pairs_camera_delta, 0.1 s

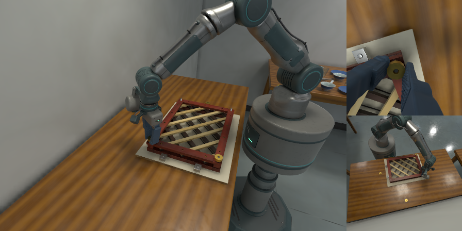R -96 84 772, -6 79 61, -58 -53 62, 26. Base. Camera 576, 2 -83 -56

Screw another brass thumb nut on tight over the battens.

position x=-6 y=-1 z=+2 rotation rx=+0.4 ry=-7.2 rz=-4.7 grip=+14 | base forward=+0 left=+0 turn_left=+0.0
